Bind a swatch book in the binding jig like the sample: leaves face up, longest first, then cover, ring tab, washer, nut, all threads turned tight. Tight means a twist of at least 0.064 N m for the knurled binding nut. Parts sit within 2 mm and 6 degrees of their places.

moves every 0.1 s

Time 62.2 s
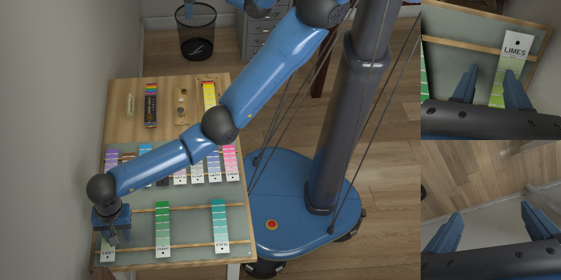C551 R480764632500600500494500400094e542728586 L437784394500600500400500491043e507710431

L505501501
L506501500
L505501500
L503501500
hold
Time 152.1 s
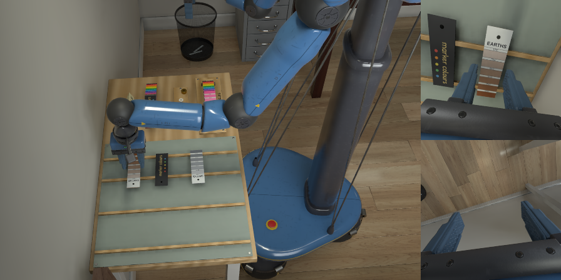C551 R480764632500600500494500400094e542728586 L442779452501600500400501493043e521724457

hold
hold
L500505500
L500509500
L500510500
L500509500
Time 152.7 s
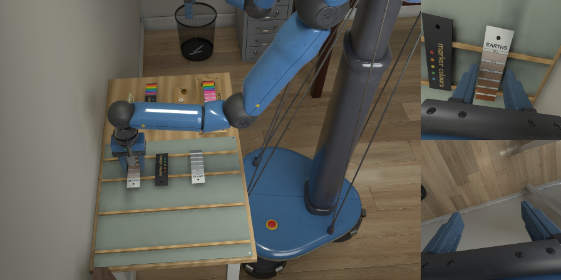C551 R480764632500600500494500400094e542728587 L442782452500600500400500493043e521724457

L501507500
L500504500
hold
hold
L501499500500500500491
hold
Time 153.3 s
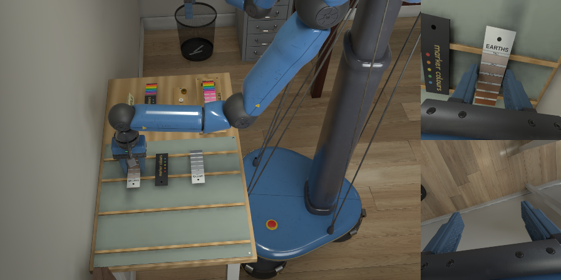C551 R480764632500600500494500400094e542728587 L442784452500600500400500493043e521724457

hold
L500500500
hold
hold
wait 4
L501492501
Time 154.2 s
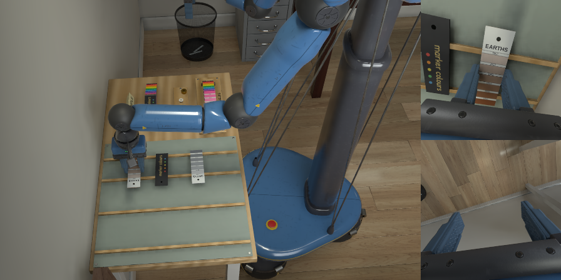C551 R480764632500600500494500400094e542728587 L442785453500600500400500493038e521724457

L503483503
L509476508
L516472515
L524475524
L532482531
